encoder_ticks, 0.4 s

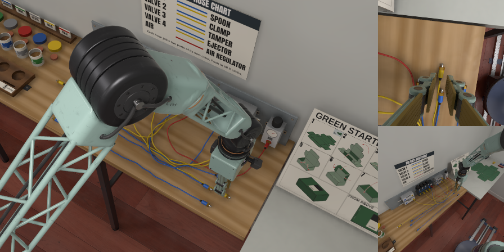R joints 32 37 108 0 35 65, 656 -387 908, 0 0 -100, -99 13 0, 22. Torso joints 86. Base. Camera 33 -484 2098, 54 20 -82, 42 -91 5
2410,2470,3274,2053,2448,2789,22,86,0,0,2048

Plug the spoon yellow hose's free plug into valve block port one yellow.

2411,2491,3278,2054,2422,2794,22,86,0,0,2048
